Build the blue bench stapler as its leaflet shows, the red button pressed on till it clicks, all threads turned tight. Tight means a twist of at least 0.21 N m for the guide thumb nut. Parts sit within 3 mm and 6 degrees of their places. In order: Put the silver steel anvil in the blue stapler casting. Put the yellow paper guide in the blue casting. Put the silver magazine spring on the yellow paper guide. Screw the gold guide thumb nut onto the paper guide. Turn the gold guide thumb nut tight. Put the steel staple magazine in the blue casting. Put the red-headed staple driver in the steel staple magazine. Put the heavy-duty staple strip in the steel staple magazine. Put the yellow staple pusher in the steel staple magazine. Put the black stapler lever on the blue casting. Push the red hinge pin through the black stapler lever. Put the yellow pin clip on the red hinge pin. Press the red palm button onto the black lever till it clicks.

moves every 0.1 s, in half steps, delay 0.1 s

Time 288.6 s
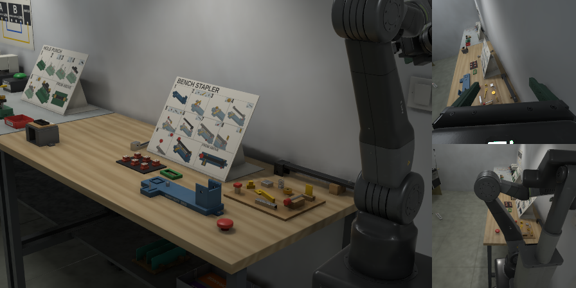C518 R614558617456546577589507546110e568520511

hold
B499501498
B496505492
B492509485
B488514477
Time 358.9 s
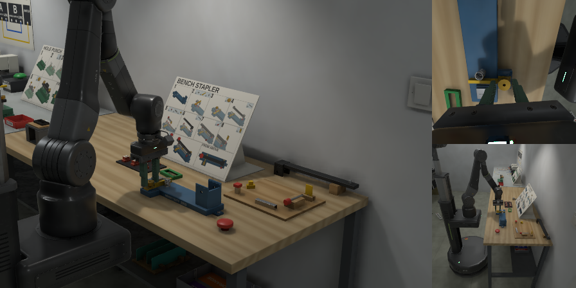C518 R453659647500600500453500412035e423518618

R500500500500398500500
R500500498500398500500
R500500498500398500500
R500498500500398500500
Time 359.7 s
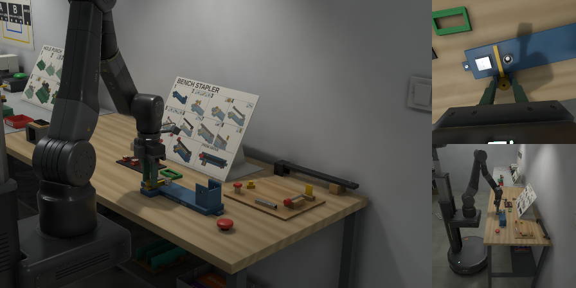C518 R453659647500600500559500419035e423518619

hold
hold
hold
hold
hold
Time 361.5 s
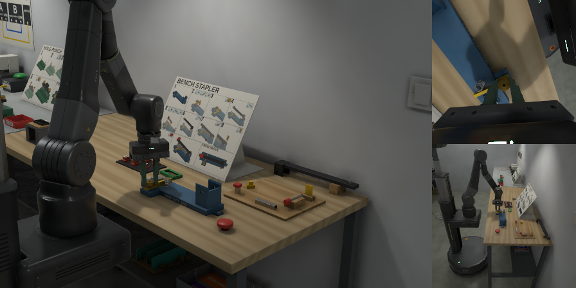C518 R453659647500600500402500482025e423518619

R500498502500602498500
R500498502500602498500
R502498502502602500500
R502498502502602500500
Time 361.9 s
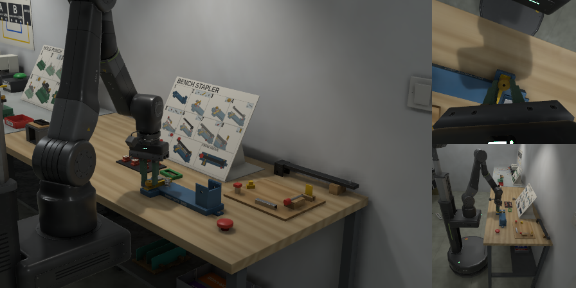C518 R453659647500600499417500556025e423518619

R502498500502602498500
R502498500502602498500
R502498500500602500500
R502498500500602500500
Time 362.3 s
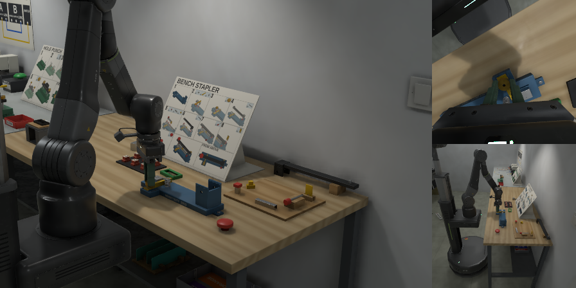C518 R453659647500600500481500598025e423518619

R502498500500602498500
R502498500500604498500
R502498500500604498500
R502500500502602500500
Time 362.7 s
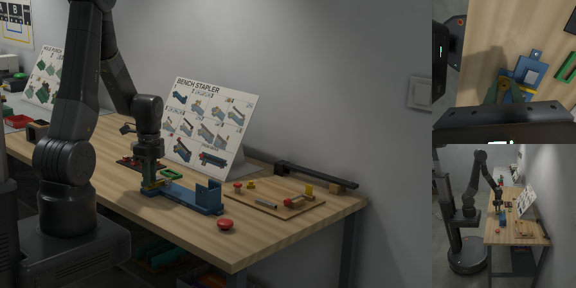C518 R453659647500600499556501583025e423518619

R502498500502602500500
R502498500500602498500
R502498498500602498500
R502498498500602500500
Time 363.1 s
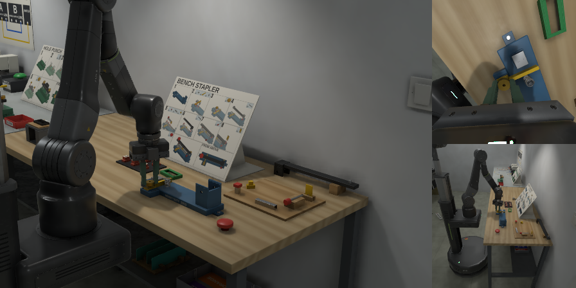C518 R453659647500600500598500519025e423518619

R502498498500576500500
R502498498500532498500
hold
R500498498500500500500
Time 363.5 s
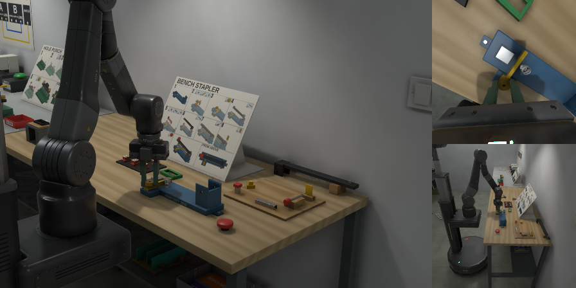C518 R453659647500600500599500485025e423518619

hold
R500498498500500500510
hold
hold
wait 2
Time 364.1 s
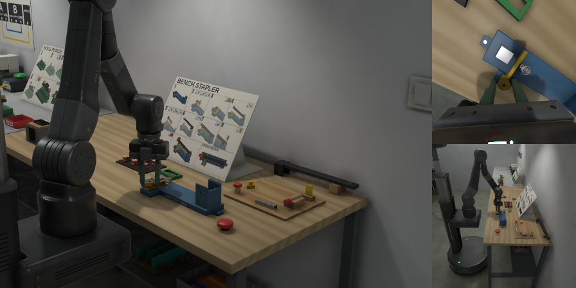C518 R453659647500600500599500485035e423518619

R500500500500472500500
R500500500500430500500
R500500498500406500500
R500500498500398500500
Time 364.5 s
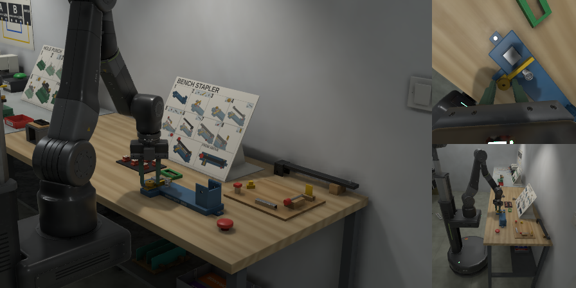C518 R453659647500600500598500519035e423518619

R500500500500398500500
R500500500500398500500
R500498498500398500500
R500498498500398500500
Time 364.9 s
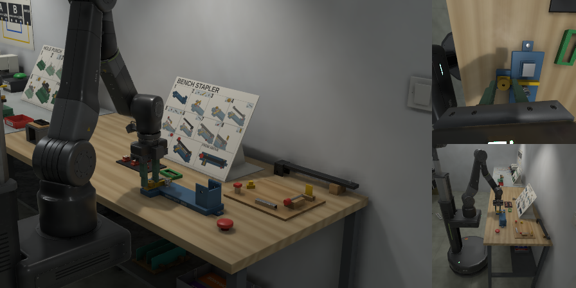C518 R453659647500600500547500588035e423518619

R500500498500398500500
R500500500500398500500
R500500500500398500500
R500500498500398500500
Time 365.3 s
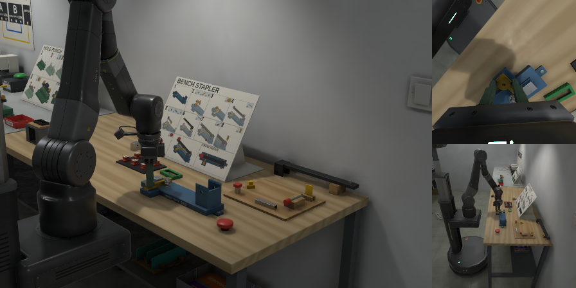C518 R453659647500600500481500598035e423518619

R500498498500398500500
R500498498500398500500
R500500500500398500500
R500500500500398500500
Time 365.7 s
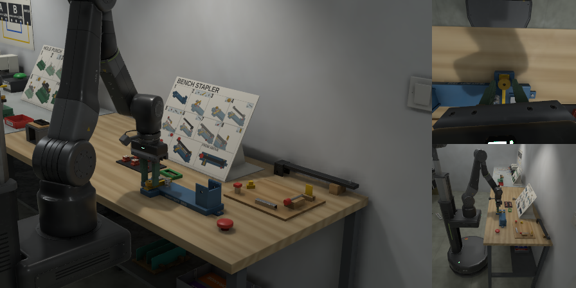C518 R454659647500600500412500548035e423518619

R500500500500398500500
R500498498500396500500
R500498498500396500500
R500500500500398498500
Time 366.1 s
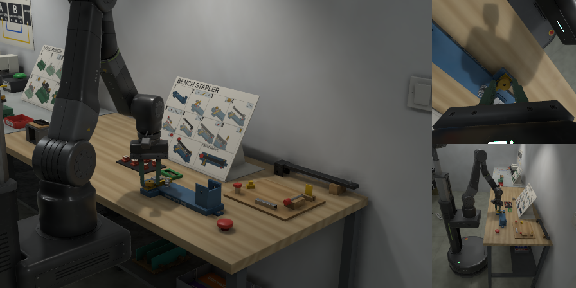C518 R454659647500600500404500471035e423518619

R500500500500398498500
R498500498500398500500
R500500498500398500500
R500500498500398500500
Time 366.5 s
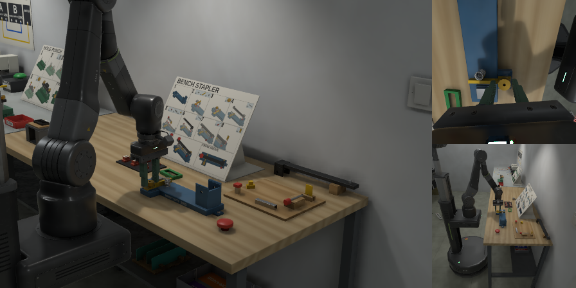C518 R454659647500600500453500412035e423518619

R500498500500398500500
R500498500500398500500
R500500498500398500500
R500500498500398500500
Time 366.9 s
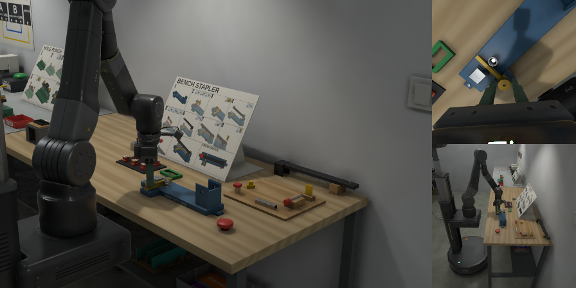C518 R454659647500600500529500404035e423518619

R500498500500426500500
R500498500500468500500
R500500500500492500500
R500500498500500500485
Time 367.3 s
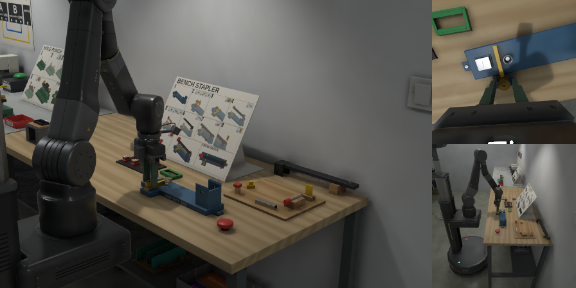C518 R454659647500600500559500419035e423518619

hold
hold
hold
hold
R500500498500526500493
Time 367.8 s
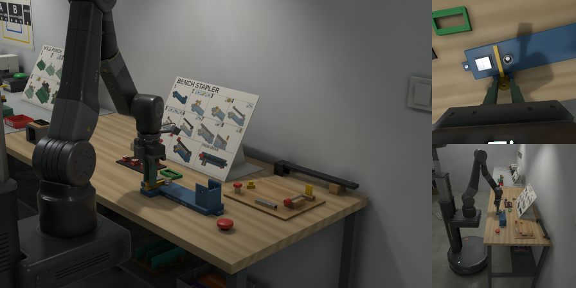C518 R453659647500600500559500419025e423518619

R500500498500568500504
R500500498500596500500
R500500500500602500500
R500500500500602500500
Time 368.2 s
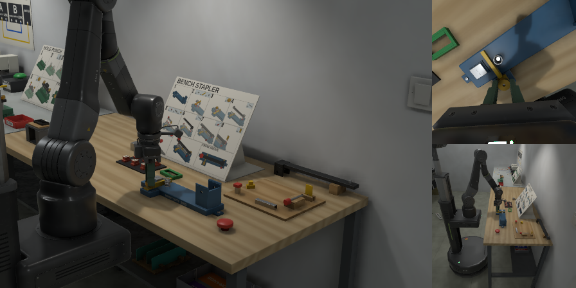C518 R454659647500600500509500400025e423518619

R500500500500602498500
R500500500500602500500
R500500500500602500500
R500500500500602500500
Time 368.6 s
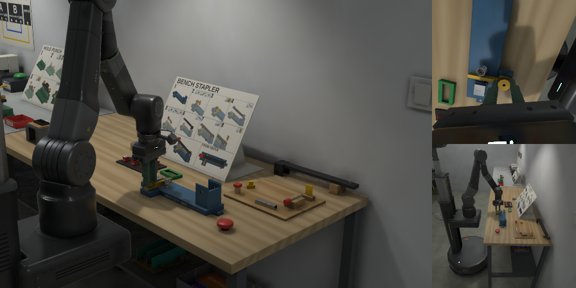C518 R453659647500600500436500423025e423518619

R500500500500602500500
R500500502500604500500
R500500502500602500500
R500500502500602498500
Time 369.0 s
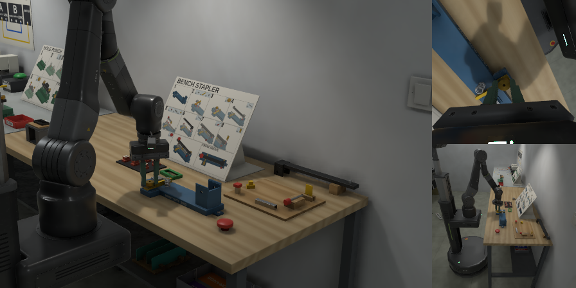C518 R453659647500600499400500491025e423518619

R500500502500602498500
R502500502502602500500
R502500502502602500500
R502500502502602498500
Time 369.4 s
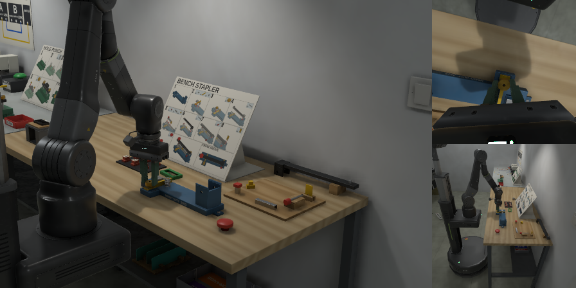C518 R453659647500600499423500564025e423518619

R502500502502604498500
R502500500500604500500
R502500500500602500500
R502500500500602498500
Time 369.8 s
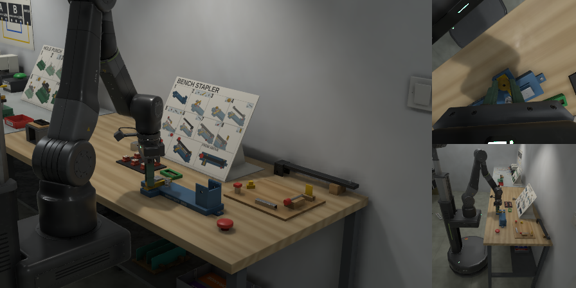C518 R453659647500600499491500600025e423518619

R502500500500602498500
R502500500502602500500
R502500500502602500500
R502500500500602498500
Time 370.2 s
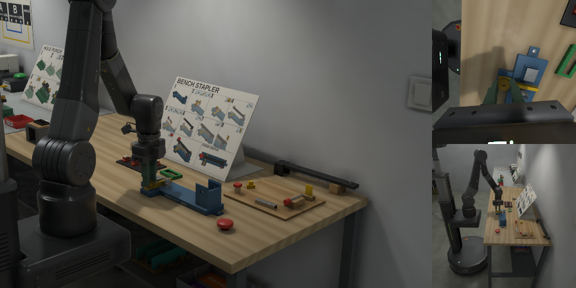C518 R453659647499600500564500577025e423518619

R502500498500602498500
R502500498500602500500
R502500498500602500500
R502500498500576500500
